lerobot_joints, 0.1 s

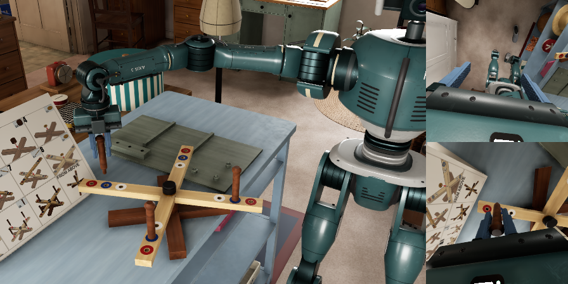R joints 101 68 -106 44 -83 89 -67, 446 -652 1012, 0 0 -100, -67 74 0, 23. L joints 151 41 -110 109 140 -98 64, 316 157 1264, 0 0 -100, 0 -100 0, 110. Torso joints 428. Base. Camera 1187 18 1604, -78 -37 -50, -44 90 2
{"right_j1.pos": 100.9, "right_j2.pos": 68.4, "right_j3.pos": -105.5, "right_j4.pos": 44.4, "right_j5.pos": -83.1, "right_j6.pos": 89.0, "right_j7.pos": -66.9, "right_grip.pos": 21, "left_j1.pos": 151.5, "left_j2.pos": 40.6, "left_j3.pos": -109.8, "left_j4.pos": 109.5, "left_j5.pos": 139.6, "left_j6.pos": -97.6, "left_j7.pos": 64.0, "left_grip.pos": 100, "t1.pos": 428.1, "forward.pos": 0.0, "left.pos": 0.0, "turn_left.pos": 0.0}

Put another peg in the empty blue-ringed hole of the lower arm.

{"right_j1.pos": 100.5, "right_j2.pos": 67.6, "right_j3.pos": -105.3, "right_j4.pos": 43.6, "right_j5.pos": -82.7, "right_j6.pos": 89.1, "right_j7.pos": -66.9, "right_grip.pos": 0, "left_j1.pos": 151.4, "left_j2.pos": 40.6, "left_j3.pos": -109.8, "left_j4.pos": 109.4, "left_j5.pos": 139.5, "left_j6.pos": -97.7, "left_j7.pos": 63.9, "left_grip.pos": 100, "t1.pos": 428.1, "forward.pos": 0.0, "left.pos": 0.0, "turn_left.pos": 0.0}
